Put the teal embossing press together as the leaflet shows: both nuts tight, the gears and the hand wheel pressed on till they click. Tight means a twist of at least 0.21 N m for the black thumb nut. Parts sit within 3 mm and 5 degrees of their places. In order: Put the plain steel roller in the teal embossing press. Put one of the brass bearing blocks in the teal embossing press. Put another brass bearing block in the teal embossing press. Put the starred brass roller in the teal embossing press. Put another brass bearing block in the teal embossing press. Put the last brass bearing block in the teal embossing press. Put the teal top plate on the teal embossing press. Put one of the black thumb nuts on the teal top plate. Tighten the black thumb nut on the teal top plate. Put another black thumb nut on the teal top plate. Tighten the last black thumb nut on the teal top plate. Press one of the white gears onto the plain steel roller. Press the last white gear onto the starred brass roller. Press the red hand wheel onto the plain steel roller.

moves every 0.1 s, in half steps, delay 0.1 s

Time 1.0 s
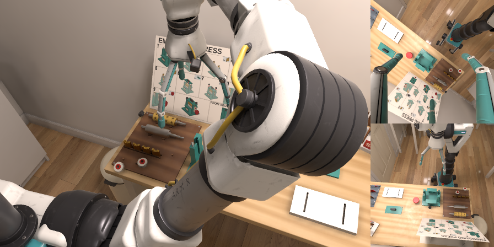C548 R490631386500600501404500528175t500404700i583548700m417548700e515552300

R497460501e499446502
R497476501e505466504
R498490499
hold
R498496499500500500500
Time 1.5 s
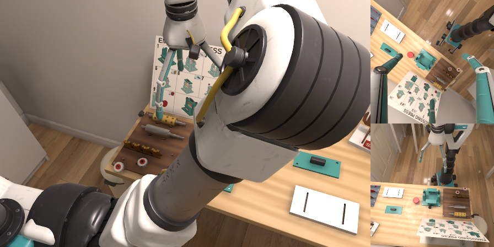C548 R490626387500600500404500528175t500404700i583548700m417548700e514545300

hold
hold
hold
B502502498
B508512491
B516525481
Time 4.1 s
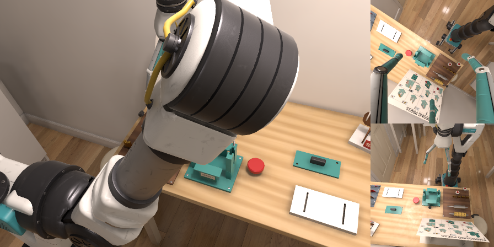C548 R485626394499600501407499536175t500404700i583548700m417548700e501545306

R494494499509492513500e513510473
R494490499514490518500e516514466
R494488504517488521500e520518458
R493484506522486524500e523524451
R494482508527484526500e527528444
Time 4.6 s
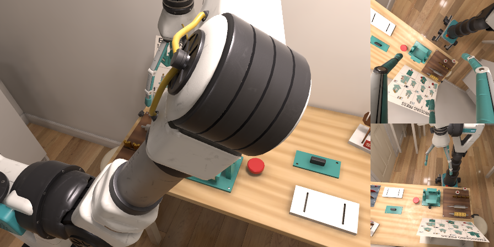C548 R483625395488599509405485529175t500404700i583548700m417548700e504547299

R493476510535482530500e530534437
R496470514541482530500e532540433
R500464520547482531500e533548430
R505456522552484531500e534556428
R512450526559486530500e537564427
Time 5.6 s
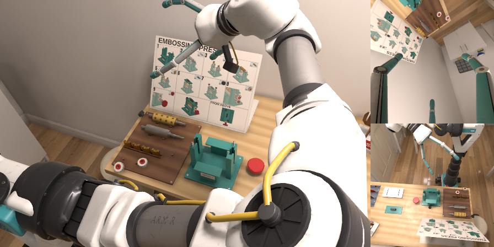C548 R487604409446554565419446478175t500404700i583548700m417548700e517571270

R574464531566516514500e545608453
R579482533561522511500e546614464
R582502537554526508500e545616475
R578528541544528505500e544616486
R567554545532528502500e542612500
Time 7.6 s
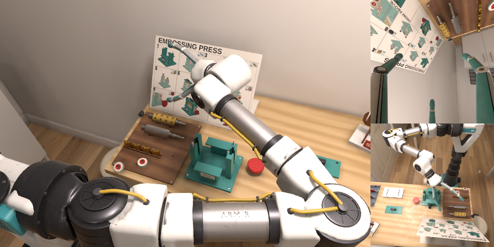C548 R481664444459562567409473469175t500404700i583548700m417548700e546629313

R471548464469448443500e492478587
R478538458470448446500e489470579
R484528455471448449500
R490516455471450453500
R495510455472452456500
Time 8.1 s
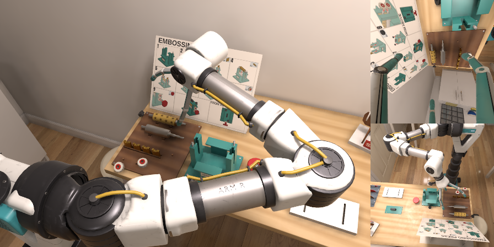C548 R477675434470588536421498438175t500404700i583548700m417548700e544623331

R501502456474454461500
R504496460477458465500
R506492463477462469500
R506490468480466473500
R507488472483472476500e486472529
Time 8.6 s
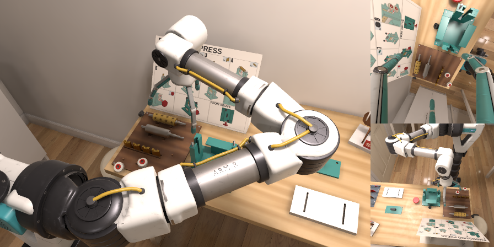C548 R479677423488599511446503416175t500404700i583548700m417548700e540617342

R507488477485476480500
R504486482487482485500
R504490486492486489500
R502492492494492493500
R500496496497496496500
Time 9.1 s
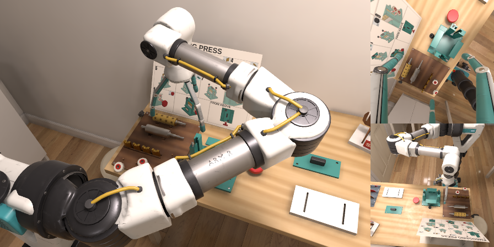C548 R482675419499600501460500409175t500404700i583548700m417548700e538613347

R497496496
hold
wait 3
R494496499
hold
hold
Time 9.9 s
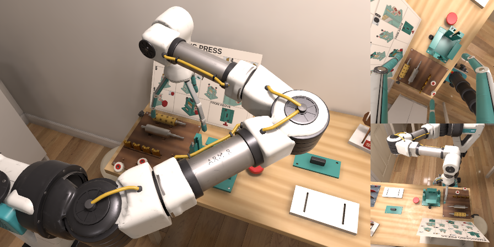C548 R482675418500600500460500408175t500404700i583548700m417548700e538613347

R495496497
hold
hold
hold
R491490505t500504500i496498500m504498500
R481488513t500510500i491495500m509495500
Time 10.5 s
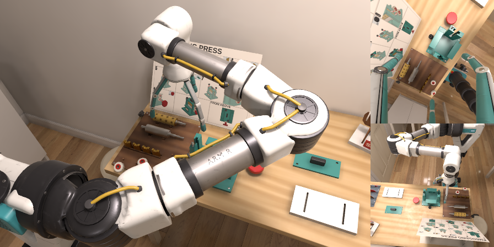C548 R481674418500600500461500408175t500404700i583548700m417548700e538613347

R459508529t500512500i490494500m510494500
R439540544t500511500i490494500m510494500
R425576555t500511500i490494500m510494500
R417596563t500511500i490495500m510495500e457540581
R415610563t500511500i490495500m510495500e453546580
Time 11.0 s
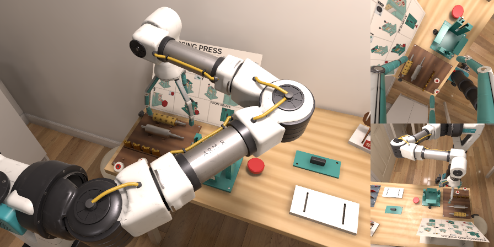C548 R471681426500600499460499408140t500423700i566538700m434538700e531617361

R415616562t500511500i490494500m510494500
R419618559t500511500i491494500m509494500
R426618553t500511500i490494500m510494500
R440608542t500511500i490494500m510494500
R457596530t500511500i490494500m510494500
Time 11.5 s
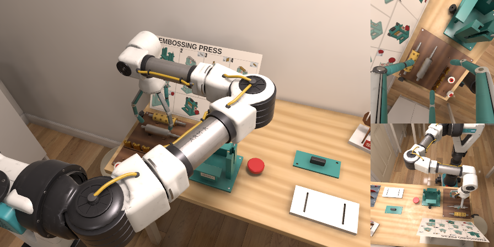C548 R455707440500600499461499408104t500441700i551529700m449529700e519629378

R474576517t500512500i490494500m510494500
R487556505t500512500i490494500m510494500
R496532500t500512500i490494500m510494500
Rt500504499i494497499m506497499
Rt500520496i475486494m525486494
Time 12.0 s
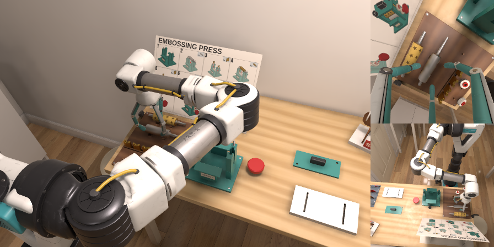C548 R450721443500600499461499408067t500461700i535520700m465520700e516636380

Rt500504500i497498500m503498500
Rt500513498i485492497m515492497
Rt500493502i510506503m490506503
hold
hold
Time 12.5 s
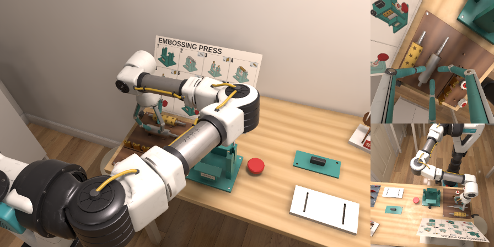C548 R451721443500600500461500408045t500469699i524514698m476514698e516636380

hold
R497508501t500499500
R497520501e496506503
R497532501
R498536499
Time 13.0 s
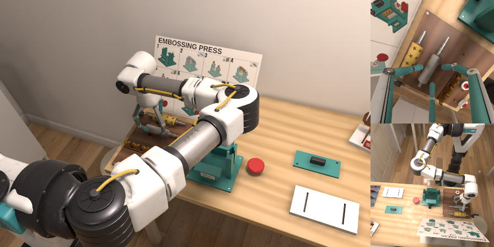C548 R450723443500600500460500408057t500465699i530518700m470518700e516637380

R498534499
R496528498
R496516498
hold
hold
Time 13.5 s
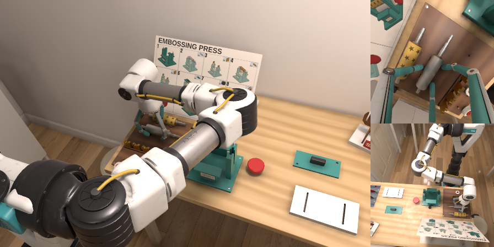C548 R450729443500600500460500408057t500465699i530518700m470518700e515640380

hold
Rt500503500i497498500m503498500
R498498499t500508500i493495500m507496500
Rt500512500i489494500m511494500
Rt500512500i490494500m511494500
Rt500508498i490494497m509494497
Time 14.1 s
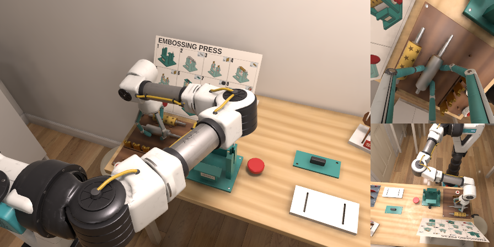C548 R451730443500600500460500408041t500472700i523514700m478514700e515640380

Rt500525490i471482486m529482486
Rt500542481i454471472m546471472
Rt500546479i456470471m544470471
Rt500550478i463469474m537469474
Ri463469475m536469475
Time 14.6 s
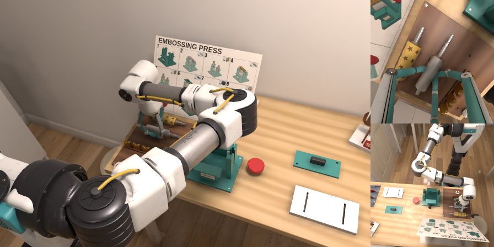C548 R451730443500600500460500408021t500473698i504512693m497512693e515640380

Rt500549479
hold
hold
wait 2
R498490499
R498488499
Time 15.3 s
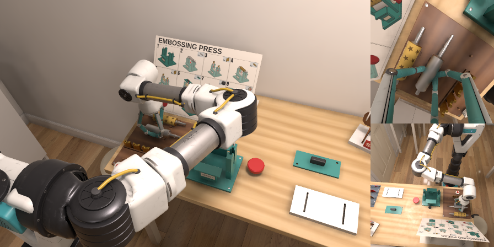C548 R451730443500600500461500408021t500473698i504512694m496512694e515640380

hold
hold
hold
R498474499
R498452499
R502420496
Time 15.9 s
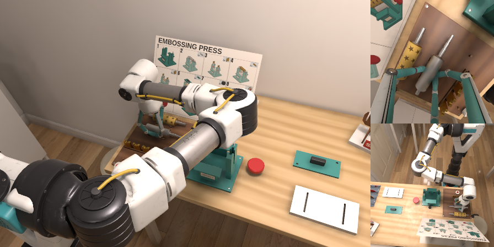C548 R451728443500600500461500408021t500473698i504512694m496512694e515639380

R506394492
R517380484t500545480i464472475m535472475
R528382473t500524490i467482480m533482481e534438470
R542392462t500518495i474486487m525486488e543442456
R555402453t500511499i483491494m517491494e548446445
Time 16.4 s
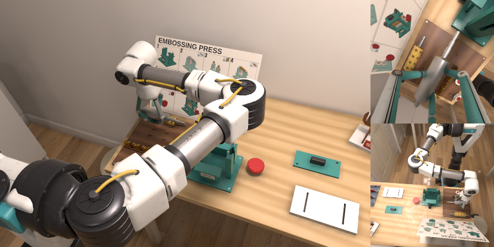C548 R454707440500600500460500408000t500494693i504501693m497501693e521627375

R567414443t500505500i491496498m509496498e555456431
R574426438t500501501i496499500m503499500e557464421
R578440433t500499501i499500501m500501501e556474414
R582450430t500498501i502501501m498502501e554484409
R584458429t500498501i503501501m497502502e554488400
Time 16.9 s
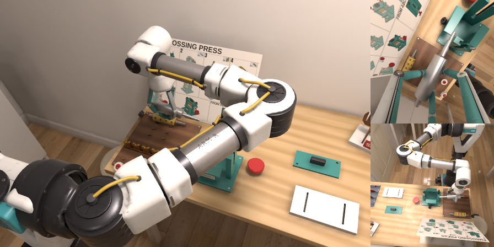C548 R470692428500600501460500408003t500488698i505505697m495504696e533620358

R588466427i503500500m496501501e551490393
R588470427t500501499i503498500m496501501
R589478425t500502499i501496499m496502501
R588498427498502499500t500496501i505502501m494504502
R586514430t500494501i506504501m493504501
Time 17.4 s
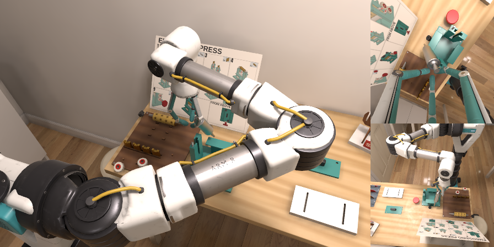C548 R489686412500600501460501408013t500486698i511506698m489506698e543619334

R563522446i505503501m495503501
R532516469t500498500
hold
hold
hold
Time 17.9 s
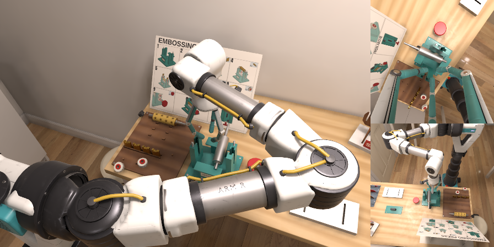C548 R500689404500600500460500408026t500480699i516510699m484510700e545621324

hold
R496500498504516495500t500496500i504502500m496502500
R498504499509534491500t500491500i509505500m491505500
R496510498512550488500t500487500i512507500m488506500
R496512498514560485500
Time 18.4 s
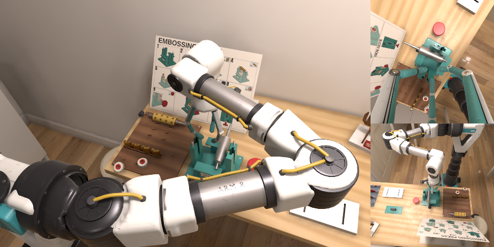C548 R500690404503600503449504414039t500474699i522513699m477513700e545622324

R496514498517566484500
R497512501518568482500m499501500
R497512501518570482500
R497514501517570484500e493506528
R496516503517570484500
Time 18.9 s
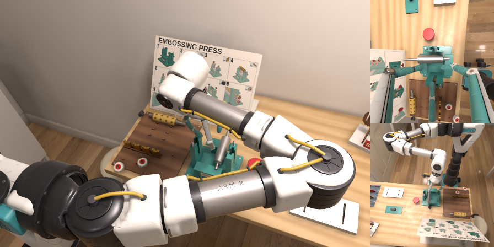C548 R501693404519598509416521450054t500466699i529517699m471516700e544624328

R496514503518570482500
R495514502518568482500
R496514503516568481500
R498516504515566483500
R497518505515564483500e485502550
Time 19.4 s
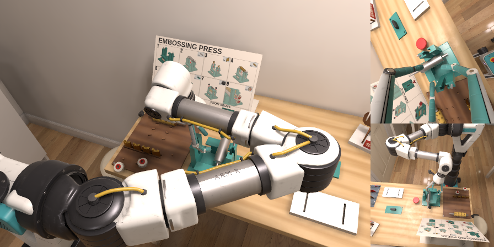C548 R502696405536593507407536500054t500466699i529517699m471517700e542627339

R496522505513556486500e486488544
R496524503512546488500e487478536
R499528502508530493500e492482521
R498528499e495490511
R498520499
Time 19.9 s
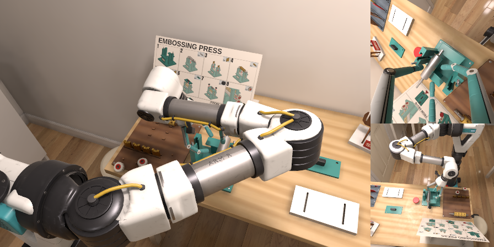C548 R503702406545589500416542535054t500466699i529517699m471517700e539624347

R498510499
hold
hold
hold
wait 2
R496498498
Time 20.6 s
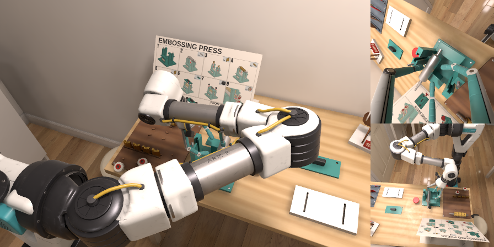C548 R503704406545589500417542536054t500466699i529517699m471517700e538624348

R497502496
hold
hold
R498498499
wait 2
R499506502502502492500
R503516504501502485500e492498523
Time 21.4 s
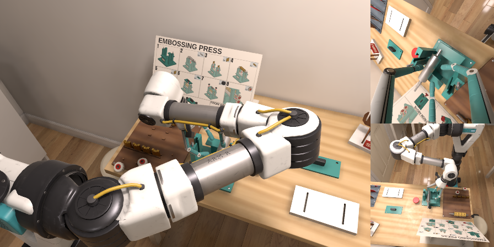C548 R503705406546589500417543536054t500466699i529517699m471517700e538625348

R505524504501502479500e482494538
R506526507502500477500e481494540
R508524506502500477500
R509526504501500479500
R509522504501500485500
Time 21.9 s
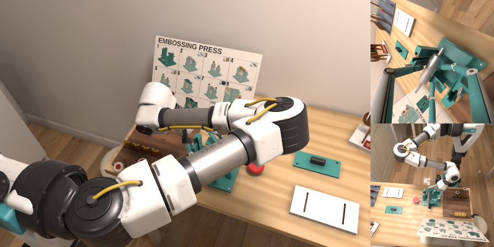C548 R506710407560580500425555537054t500466699i529517699m471517700e534625357

R506518501
R507512499
R508512497501500498500
hold
hold
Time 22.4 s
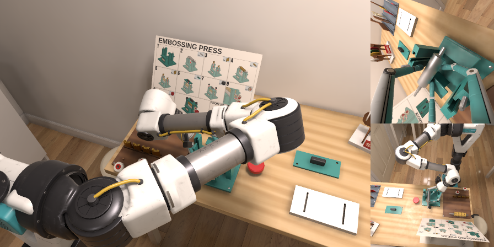C548 R508713407563578500428558537054t500466699i529517699m471515699e534627358

hold
Rt500503500i498499500m503500500
Rt500508500i493496500m508497500
Rt500512500i490494500m511495500
Rt500499500i490494500m500502500
R499500497t500517494i482489493m521489493
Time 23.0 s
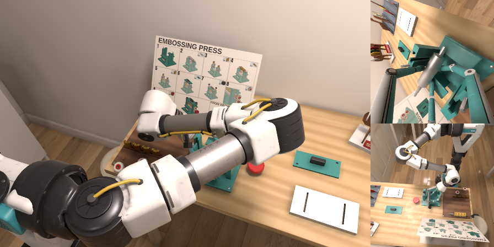C548 R508713407563578501428558537043t500471700i522513700m474514700e534627358

Rt500535486i465478482m542477481
Rt500549478i455470471m555469469
Rt500549478i466468477m539469476
Rt500553476i472465479m526466482
R496496500t500546481i476466482m521466485
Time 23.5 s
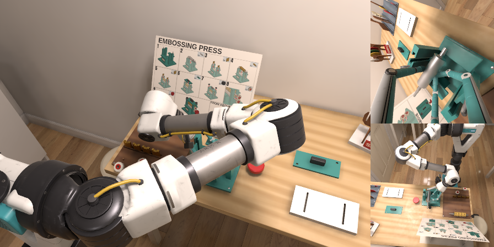C548 R509714407563578500428558537022t500473698i504513694m497512693e534627358

Rt500539486i486470489m510470491
Rt500537488i490471492m506471493
Rt500537487i491471491m505471493
Rt500542484i492471491m504471493
Rt500544483i493471491m503471493
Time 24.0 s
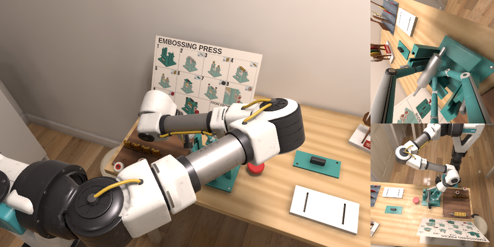C548 R508714407563578500428558537022t500471699i505511695m496511694e534627358

R496492498498500504500t500542484i494470491m502470493
R494484495498502510500t500540485i495470491m501469493
R490476493499502517500i496469492m500469494
R486468493500502520500t500547481i491466489m505466491
R484462492499502521500t500551477i486463485m511464487
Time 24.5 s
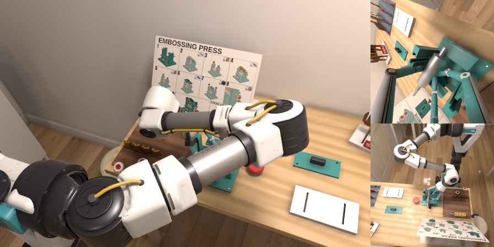C548 R507712406556583499423552537022t500472699i506511696m495511695e536626354

R480454495497502521500t500553476i480460481m516461483
R481448498497502521500t500552477m515461483
R481448498497502521500
R483448499497502521500i483463482m514463484
R487446498497502521500
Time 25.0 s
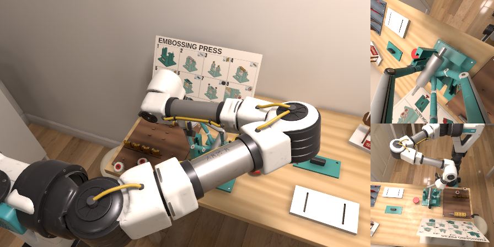C548 R503704406542591497416540538020t500468699i504508695m495507695e539621347

R489444499498502519500
R491442500498502519500
R494448499499508515500
R496458500501518512500e506478478
R498470499505528509500t500556476
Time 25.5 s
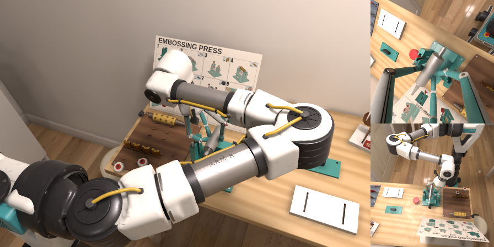C548 R501694406529596494414528541020t500468699i504507695m495507695e540616341

R499478502506538505500
R500484500508546502500
R500488500508554502500
R503490499511560501500
R503490499511566501500
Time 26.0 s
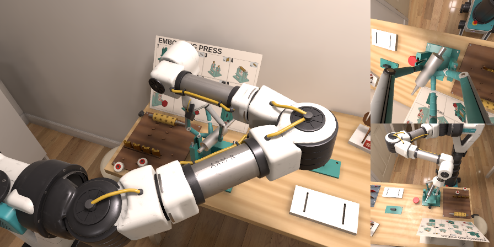C548 R502692406523597491433522570020t500467699i504507695m495507695e541615340

R503490499511566501500e504496486
R503490499511566501500
R504490500511566501500
R504490497511566501500t500557475i484466484m514467486
R504490497513566502500
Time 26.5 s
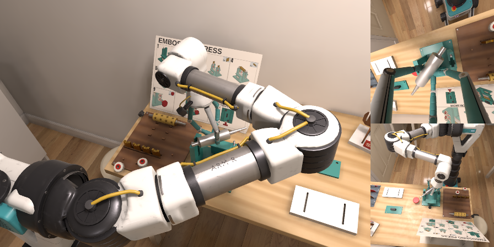C548 R503691406517598489475515596020t500467699i504507695m495506695e541615338

R504490497513566502500
R503492499511564501500
R503494499509560500500e505498480
R501500498508552502500
R501508498506542501500
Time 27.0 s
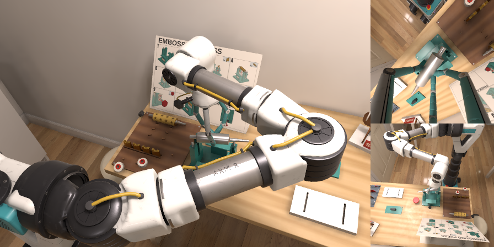C548 R504692406512599491521507598019t500467699i504506695m495506695e542616334

R499516497506534501500
R499522497504526500500
R497520496503518499500
R497510496502510501500
hold
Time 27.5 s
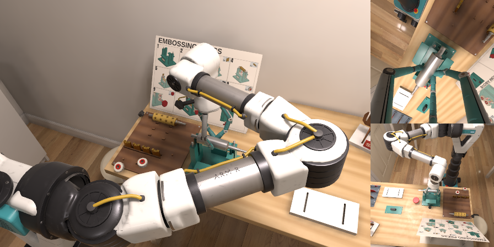C548 R504697405510599492539504592019t500467699i504506695m495506695e543618332

hold
hold
R498494504500496500500e499496502
R498494508498494499500e500496504
R498492508e498494504
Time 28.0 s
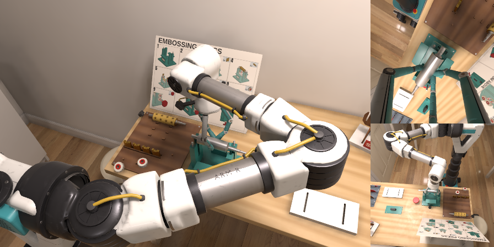C548 R505697406510599493538503593019t500467699i504506695m495506695e543618332

Re500496500
hold
hold
hold
hold
